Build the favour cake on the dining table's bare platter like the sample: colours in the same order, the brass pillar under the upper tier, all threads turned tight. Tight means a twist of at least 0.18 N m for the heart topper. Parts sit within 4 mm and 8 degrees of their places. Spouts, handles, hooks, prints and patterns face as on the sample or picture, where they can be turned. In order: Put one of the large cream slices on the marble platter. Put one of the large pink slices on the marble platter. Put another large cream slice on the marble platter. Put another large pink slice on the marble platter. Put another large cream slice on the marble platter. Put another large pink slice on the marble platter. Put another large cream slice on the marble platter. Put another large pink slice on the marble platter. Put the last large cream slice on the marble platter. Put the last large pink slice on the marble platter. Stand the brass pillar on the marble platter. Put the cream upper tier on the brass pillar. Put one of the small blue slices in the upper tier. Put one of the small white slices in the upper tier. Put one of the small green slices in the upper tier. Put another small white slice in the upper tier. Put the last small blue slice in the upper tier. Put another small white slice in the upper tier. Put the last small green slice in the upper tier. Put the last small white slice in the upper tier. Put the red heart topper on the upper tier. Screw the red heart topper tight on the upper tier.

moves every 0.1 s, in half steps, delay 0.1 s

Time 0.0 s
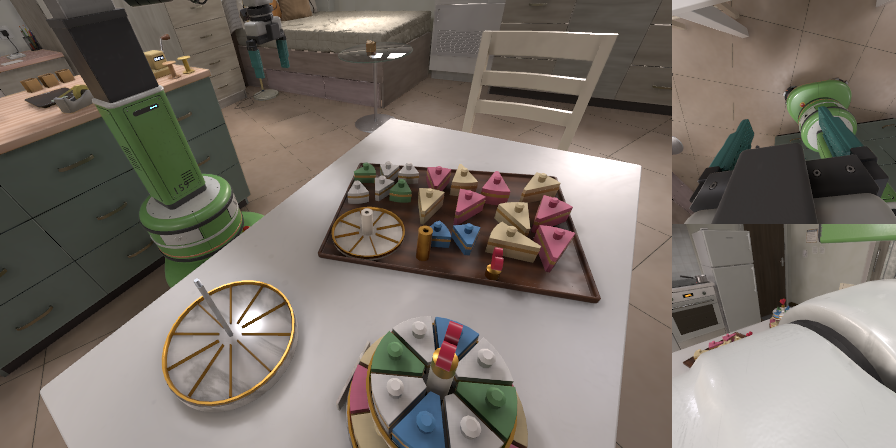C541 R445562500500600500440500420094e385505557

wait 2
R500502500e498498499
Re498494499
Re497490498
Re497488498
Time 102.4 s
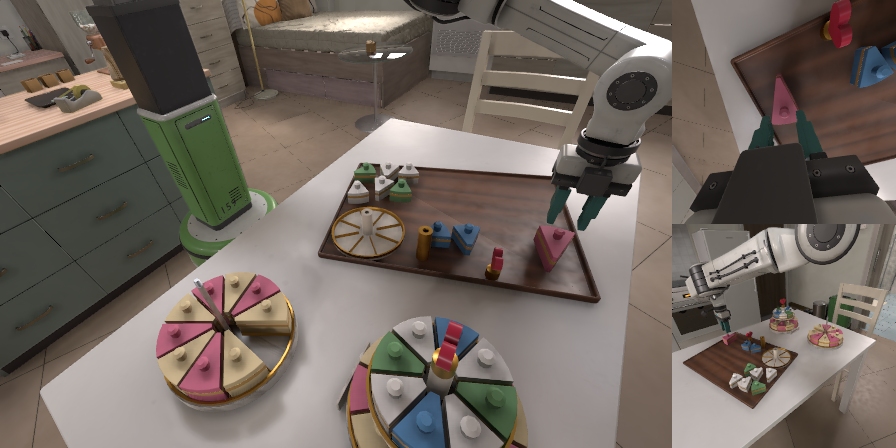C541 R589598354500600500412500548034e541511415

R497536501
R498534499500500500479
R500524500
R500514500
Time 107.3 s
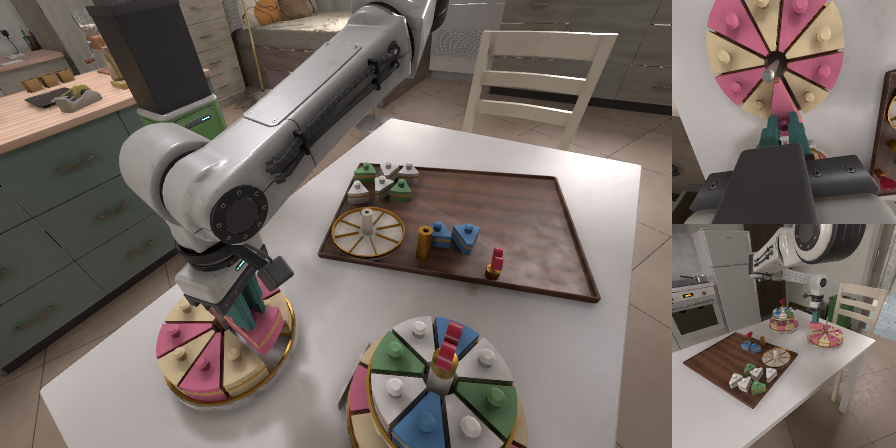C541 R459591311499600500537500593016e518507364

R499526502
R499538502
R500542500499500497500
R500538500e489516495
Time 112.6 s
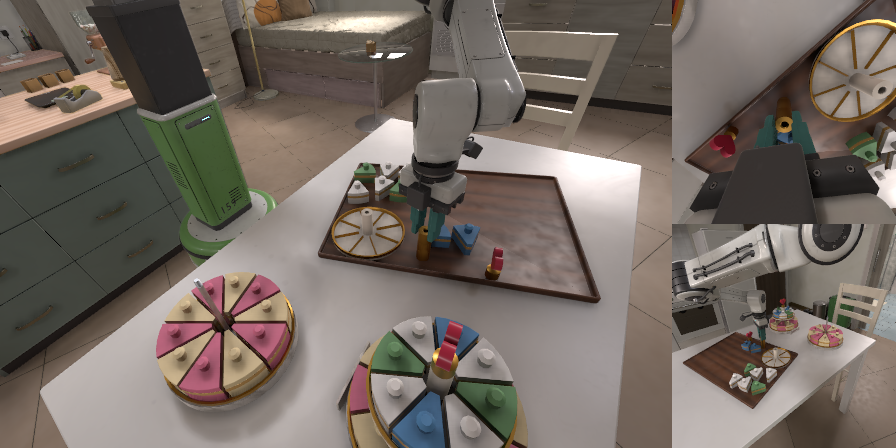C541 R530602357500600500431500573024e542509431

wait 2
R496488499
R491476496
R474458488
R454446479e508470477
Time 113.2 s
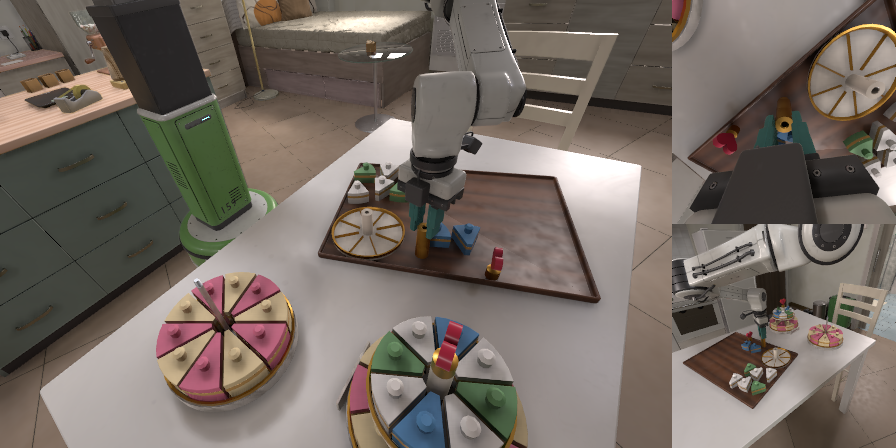C541 R527597356500600500431500573024e543507431

R433440470
R417442462
R408448458
R404452456e496488423
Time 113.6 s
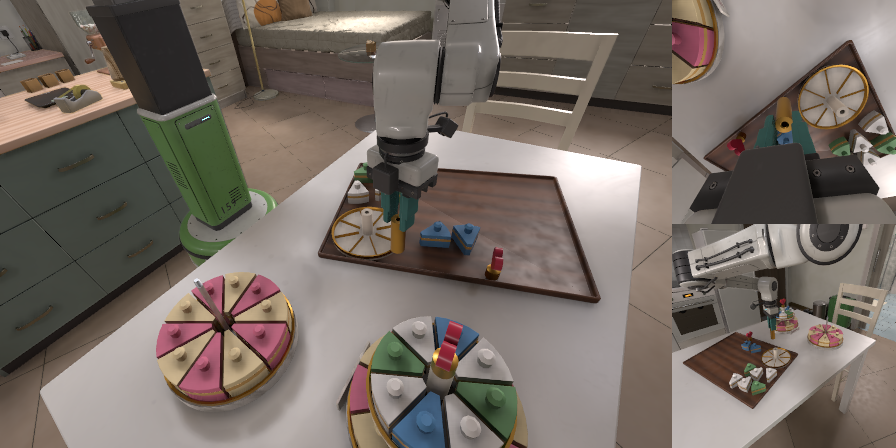C541 R513586349500600500431500573024e544503424

R403454458e492488418
R402454457e487492415
R403456458e480494410
R404456456e475490407
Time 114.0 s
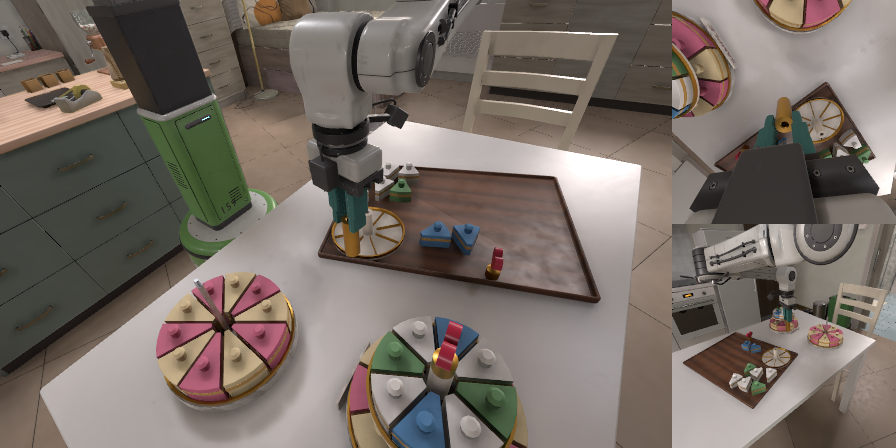C541 R493577340500600500431500573024e542501407

R404454456
R403454455
R402456457
R403456458
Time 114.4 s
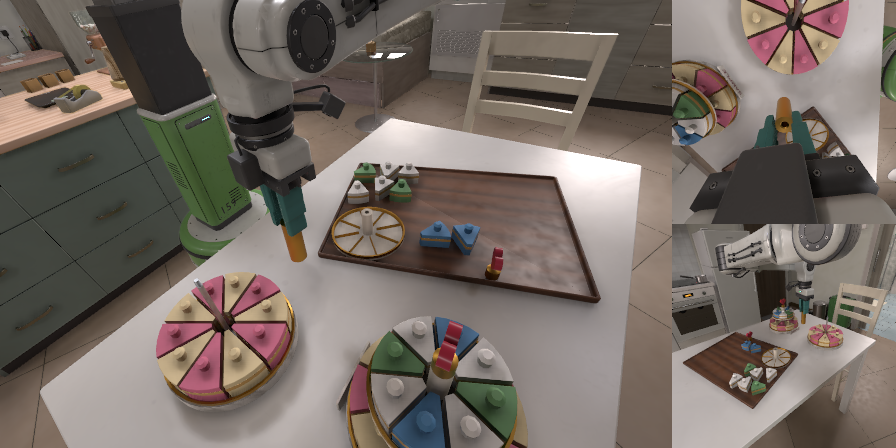C541 R469566330500600500431500573024e533499381

R404456456e442478407
R404460456
R411470461
R424482467
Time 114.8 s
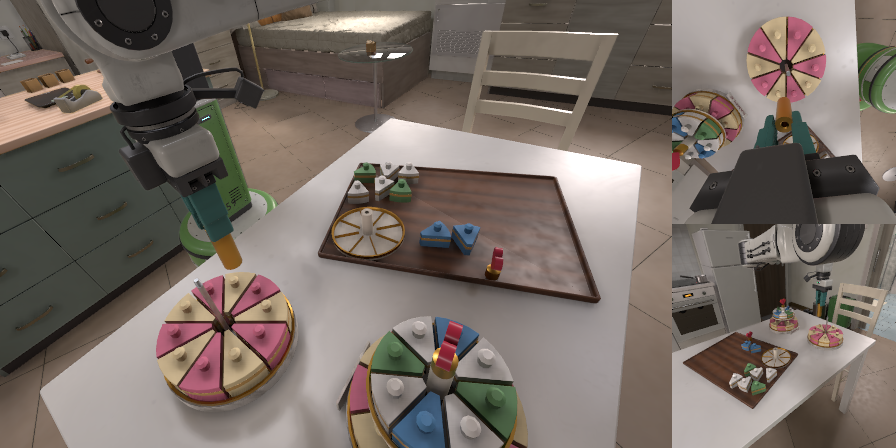C541 R452559322500600500431500573024e524495367

R449496476
R473508487
R489508495
hold
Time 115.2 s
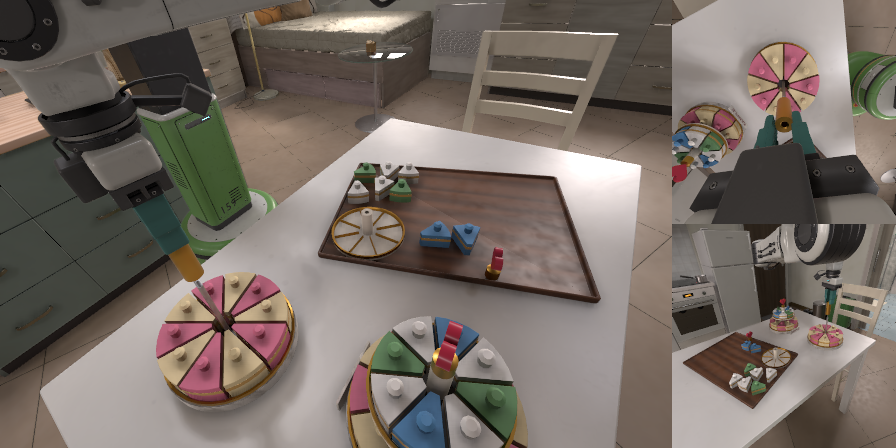C541 R442559318500600500431500573024e515496357

hold
hold
R502502501
R502506501
R502510501
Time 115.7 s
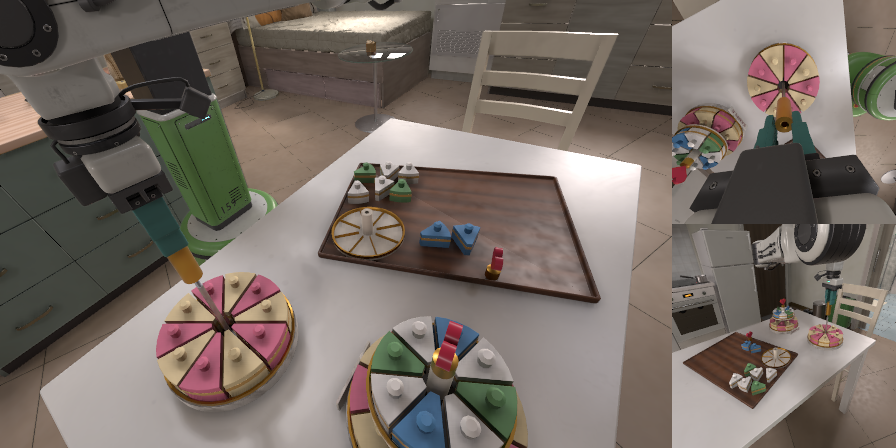C541 R442559317500600500431500573024e514497357

R500512500
R500512500
R500514500
R500520500e498502499
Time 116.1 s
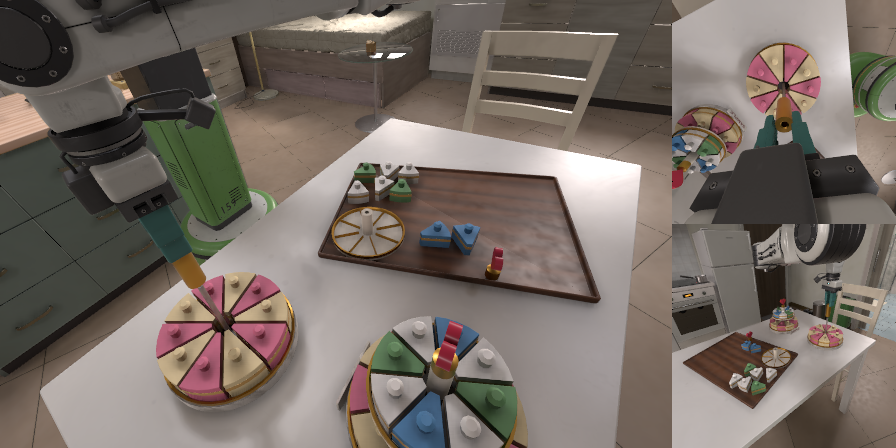C541 R442562317500600500431500573024e514498357

R500532500
R500550500
R502568501
R500584500
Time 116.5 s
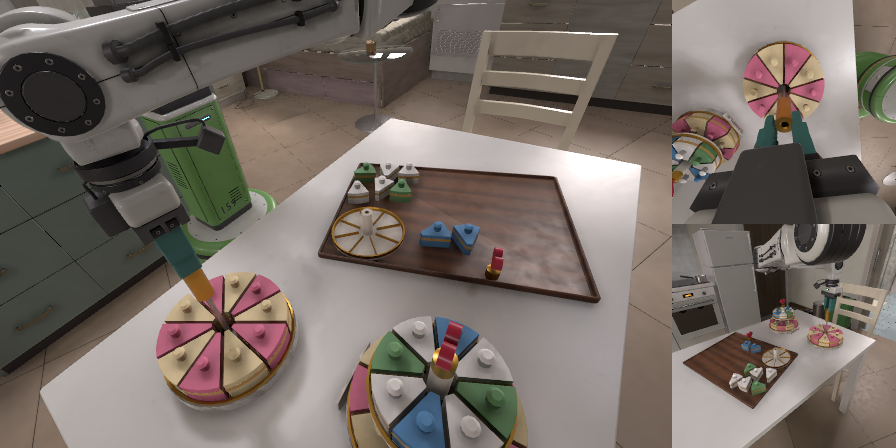C541 R442571317500600500432500573024e514501358

R500594500e487548506
R500592500e487544506
R500578500e487540506
R500558500e489532505
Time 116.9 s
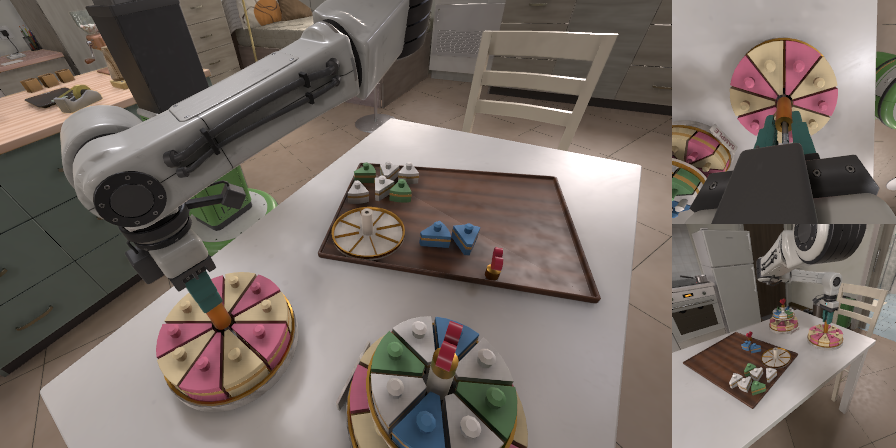C541 R442590317500600500431500573024e511511359

R500538500
R500522500
R500510500500500500514
hold
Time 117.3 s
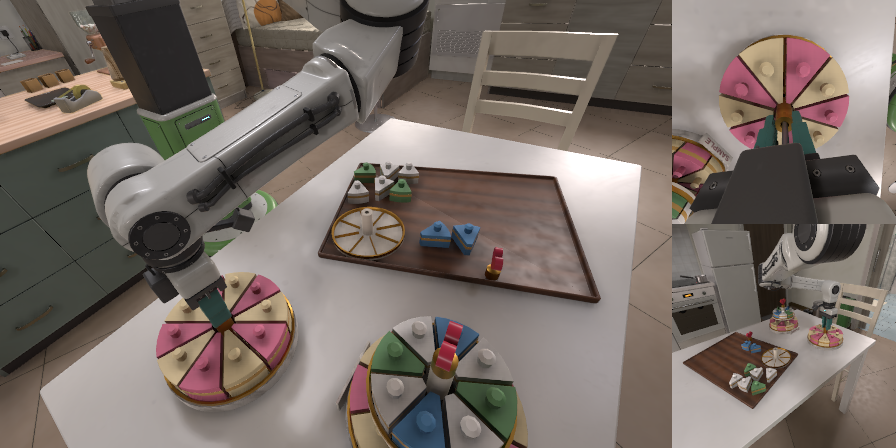C541 R442598317500600500431500573024e510517360

hold
hold
hold
hold
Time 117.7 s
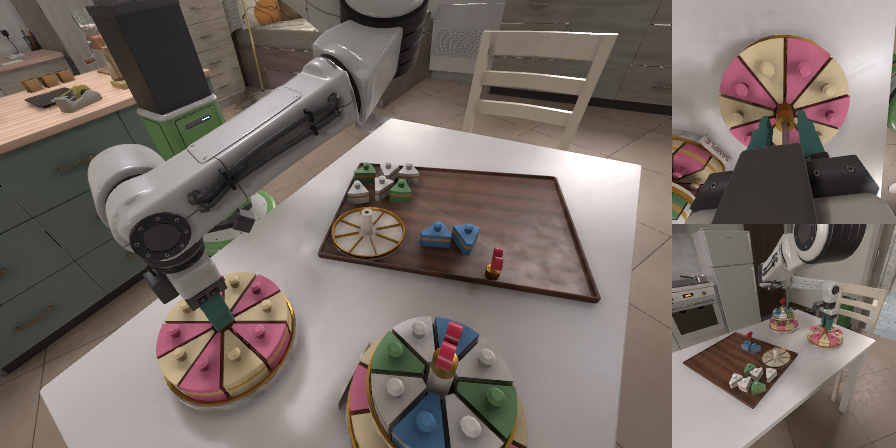C541 R442598317500600500431500573038e510517360

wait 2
R502490501
R502478504500498500500
R513464513500492500500
R528456526500486500500
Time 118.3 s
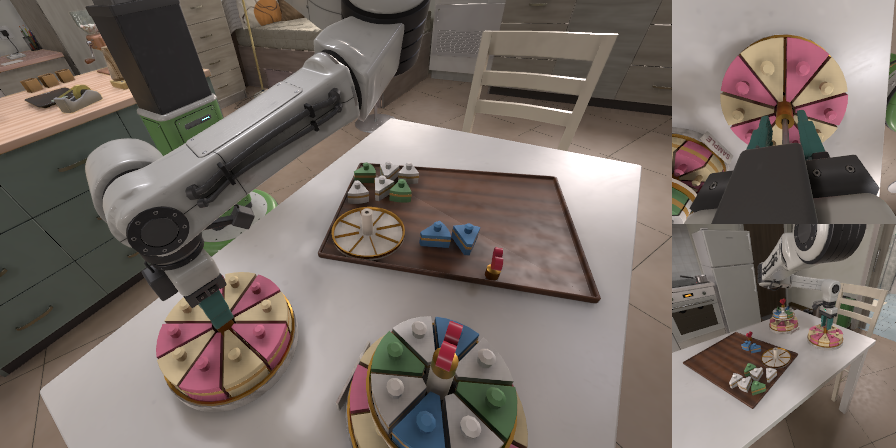C541 R442596318500600500431500572038e510516360

R547462545500476500500e552478541
R561474560500468500506
R569488567500464500500
R570500568501464498500
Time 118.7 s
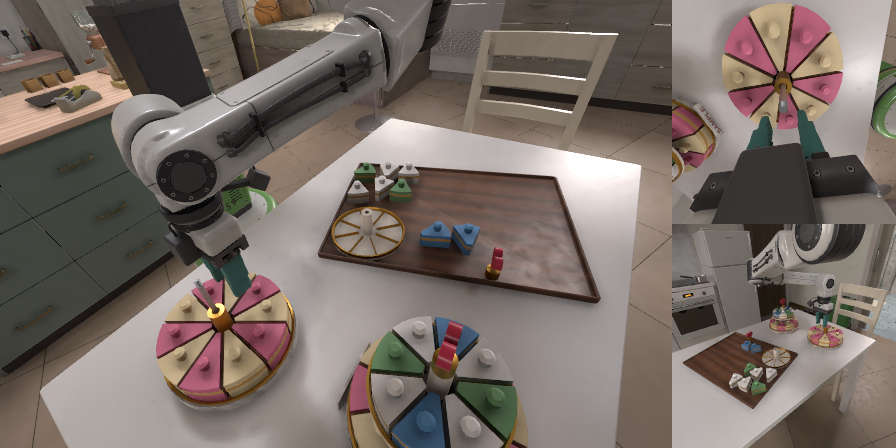C541 R452588326500600499420500560038e521512369

R567506568503464499500e553502583
R569508567502464501500e550498588
R570508568500464500500
R570510568500464500500
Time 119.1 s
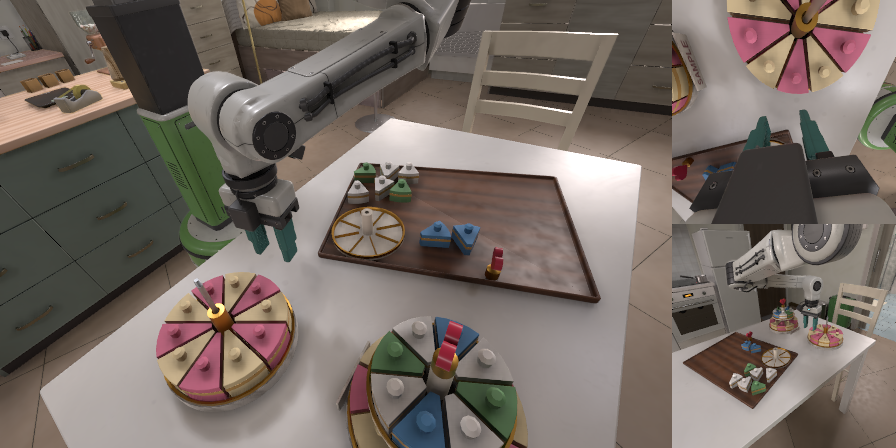C541 R468589342500600500406500534044e535512393

R569510567500464500500
R569508567501464498500e527494604
R569508567501464498500e523486604
R570510568500464500500e515484608
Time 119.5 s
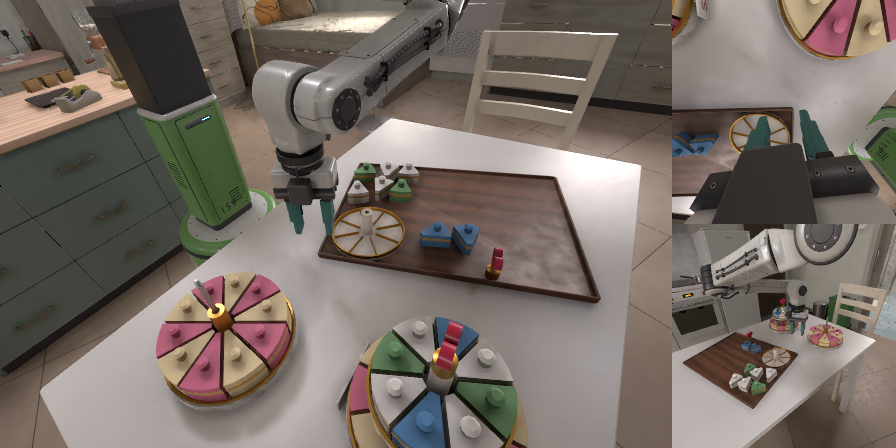C541 R483591357500600499400500507044e541512416

R570512568502464501500
R567512566502466501500
R558516557500470500500
R548518546501474498500
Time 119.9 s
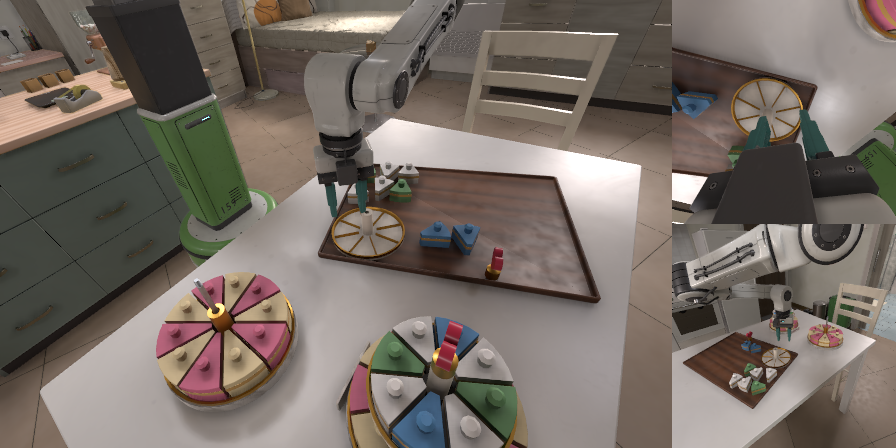C541 R498594371499600500402499482044e542510438

R532518531501482498500
R518516517500490500500
R507510507
hold
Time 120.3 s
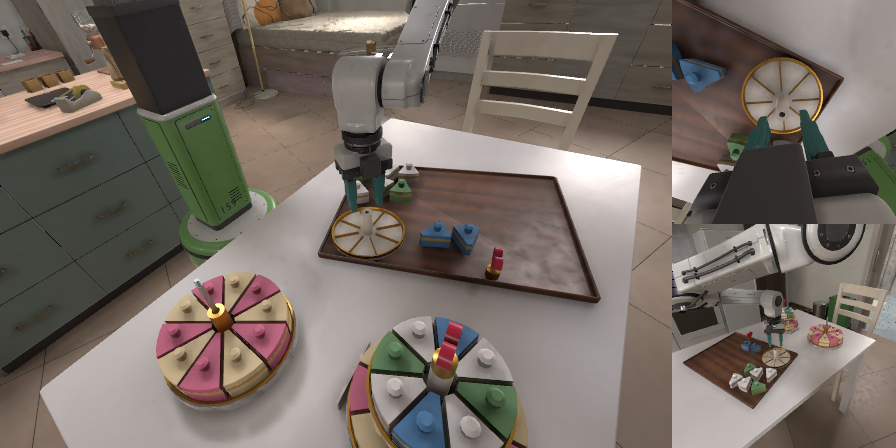C541 R503597376500600500404500471044e540510445

hold
hold
R500516500
R498534499
R498544499
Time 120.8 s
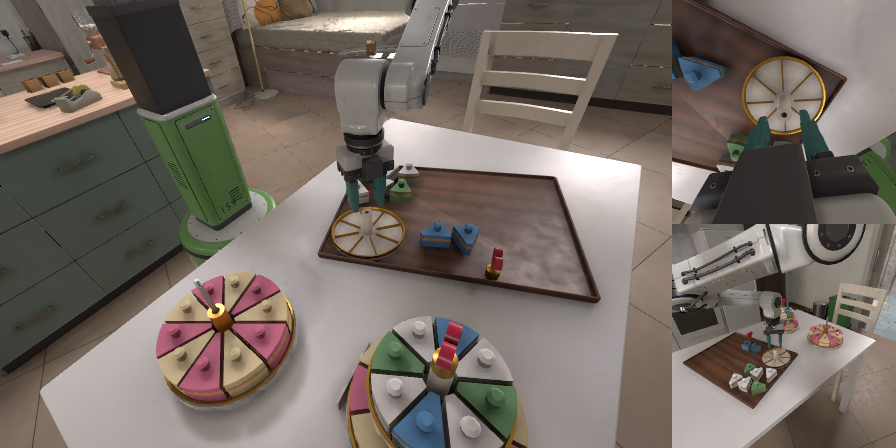C541 R504600377500600500404500470044e540512445

R498542499e495520489
R500530500
R500516500
hold
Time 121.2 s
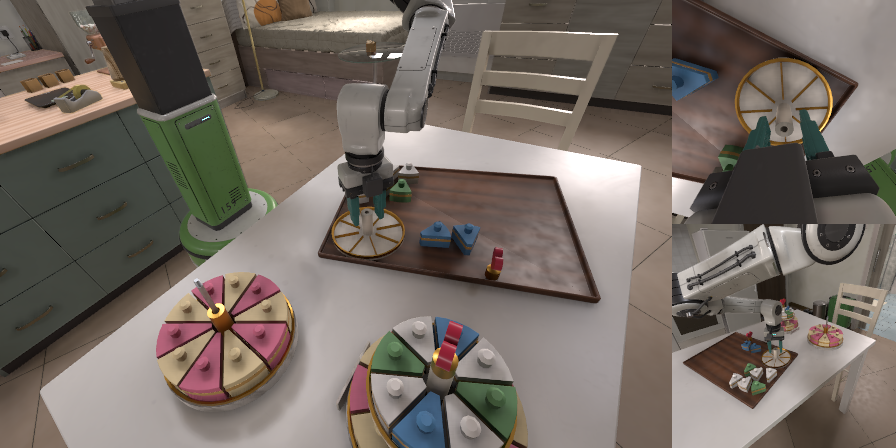C541 R504607376500600500404500471044e539515444

hold
R500500500500500500474
hold
hold
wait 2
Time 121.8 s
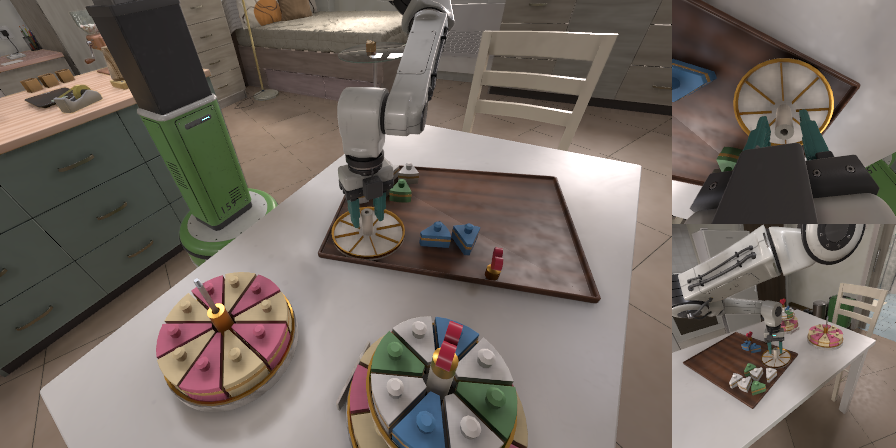C541 R504608376500600500404500471039e539516444

hold
hold
hold
R500500500500500500492
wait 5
R498488499
R495474497
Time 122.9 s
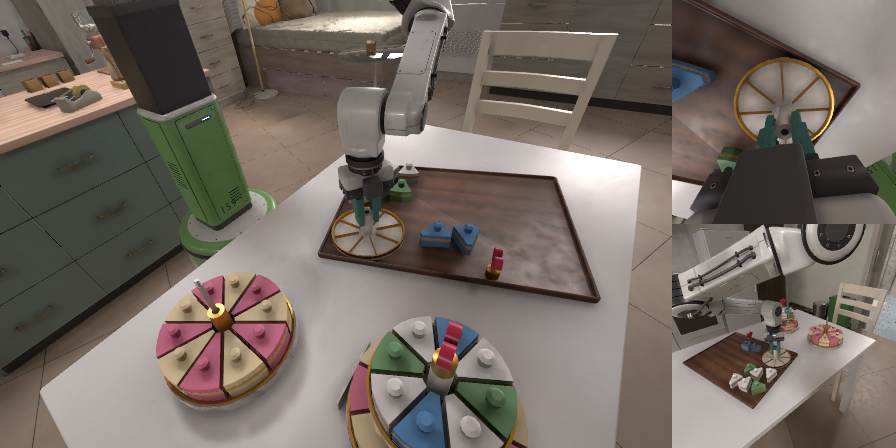C541 R504608376500600500404500471023e539516444

R484452485500498500500
R468436472500496500500
R453428455500494500500
R441430444500490500500
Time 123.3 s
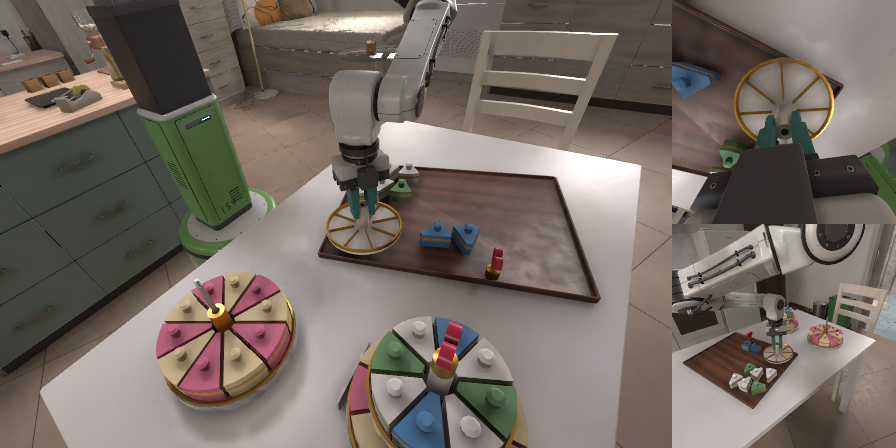C541 R500599373500600500405500469023e540513441

R432434436500490500500e503506401
R429440434500490500500e499504392
R428442431500490500500
R426444430500490500500
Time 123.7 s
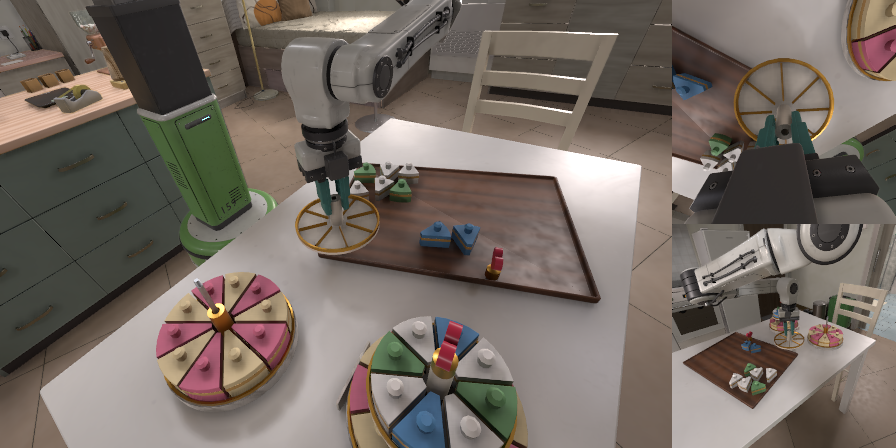C541 R485584359500600500408500461023e540515416

R426444430500490500500
R426444430499488502500e469496386
R429444429499488502500e463488389
R428444431500490500500e457484390
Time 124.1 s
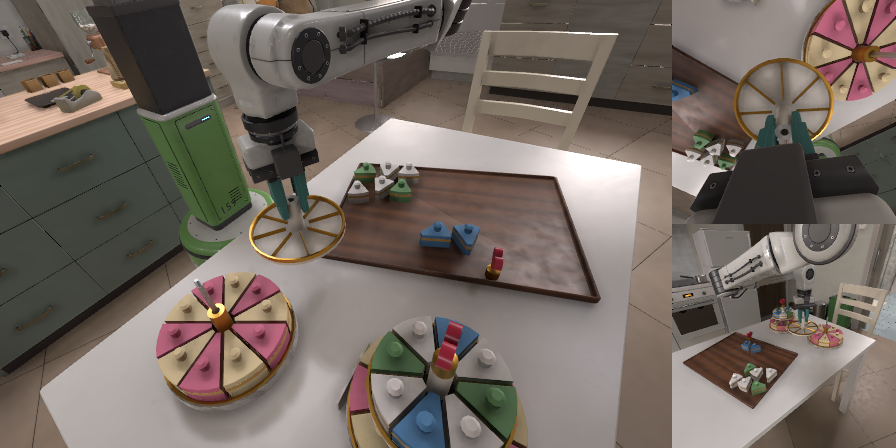C541 R469572344500600500411500454023e534514391

R426444430498490499500e451480393
R426446430498490499500e446478400
R425452429500490500500e440478405
R426466430499488502500e436480415
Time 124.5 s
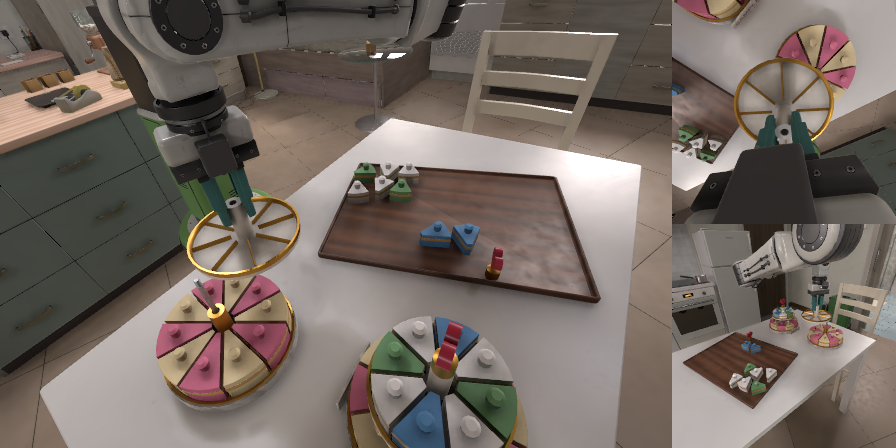C541 R454560329500600500415500447023e522510369

R439500440499490502500
R457530457500494500500
R478540478
R494532494
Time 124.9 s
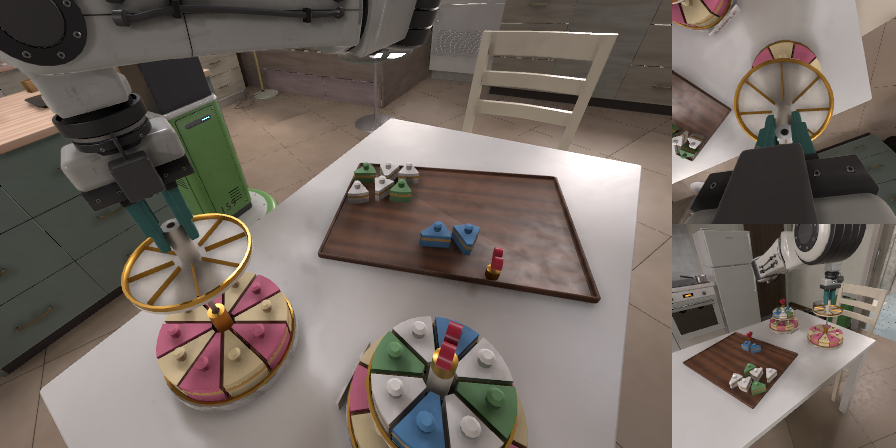C541 R442562317500600501418501442023e512511359

R500516500497500501500
hold
hold
hold
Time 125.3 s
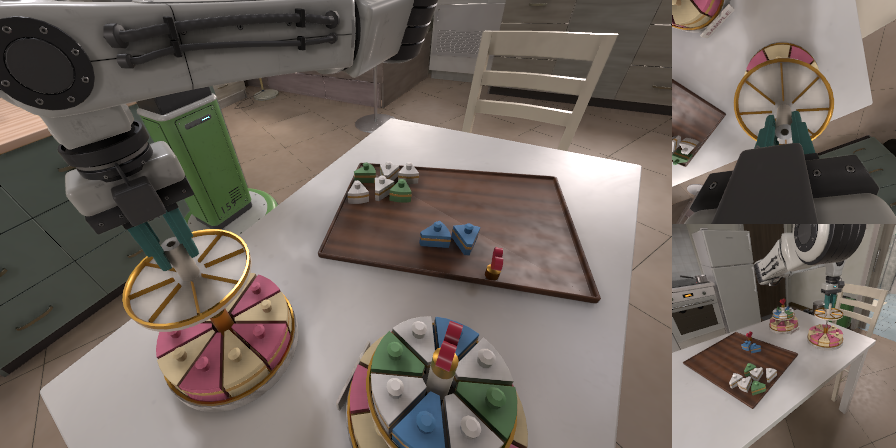C541 R442565317500600500418500442023e512513360

R501502503
R501506503
R502510501
R502510501
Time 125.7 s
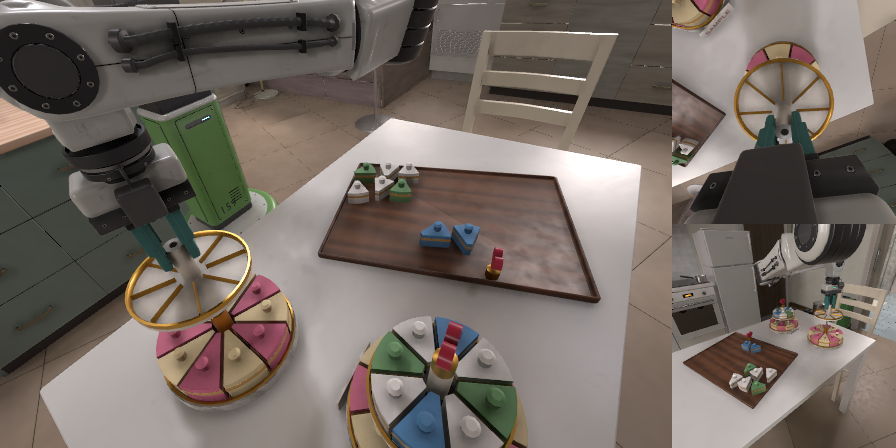C541 R442566317500600500418500442023e512513361

R502510501
R500512500
R500522500
R500536500e497514505
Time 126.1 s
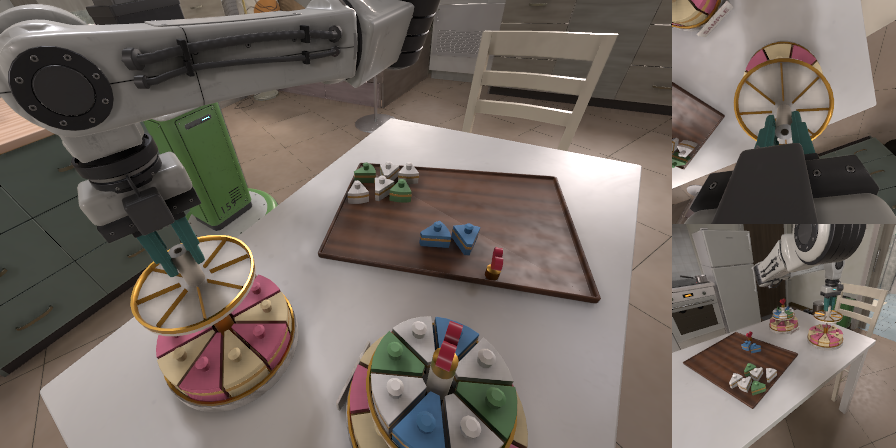C541 R442569317500600500418500442023e512515361

R500554500e494524508
R500566500e493530510
R499560502e493528510
R500544500e496520507
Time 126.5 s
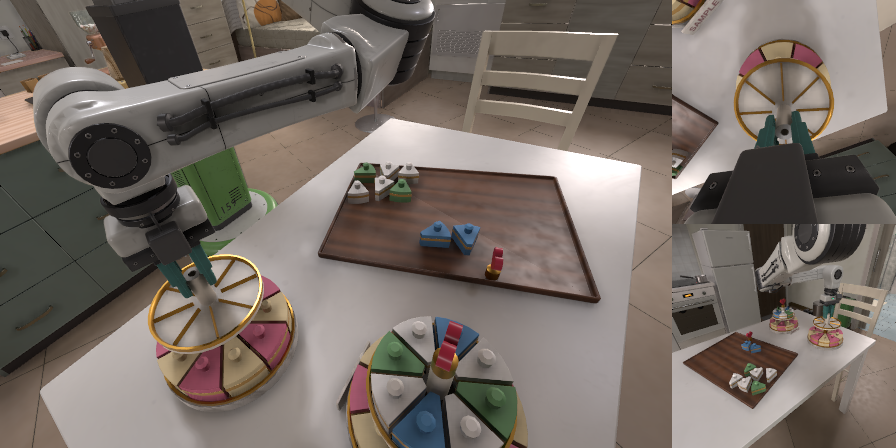C541 R442581317500600500418500442023e511520363

R500524500
R500510500500500500511
hold
R500500500
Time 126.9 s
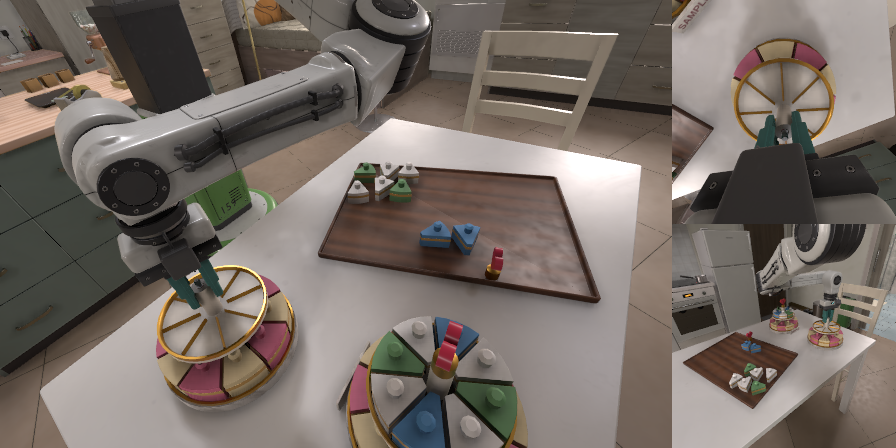C541 R442586317500600500418500442023e511523364

hold
hold
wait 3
R499488502
R499474502
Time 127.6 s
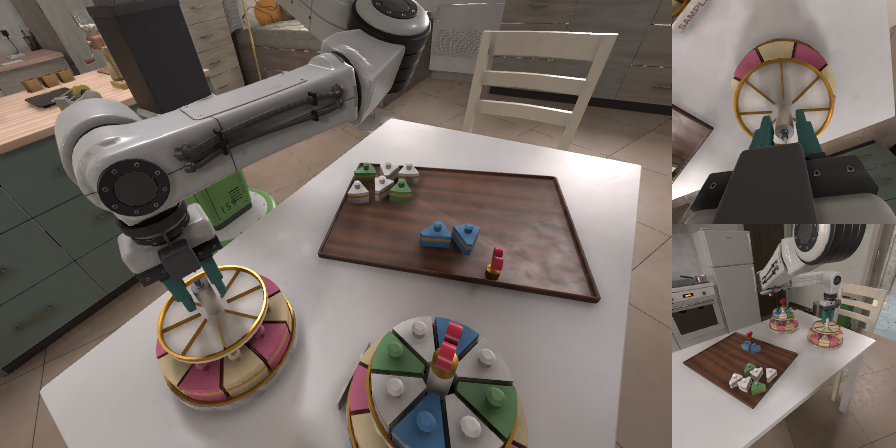C541 R442586317500600500418500442034e511522364

R500450500
R505432503500498500500
R529426514500490500500e529464510
R553438528500482500500e547470534
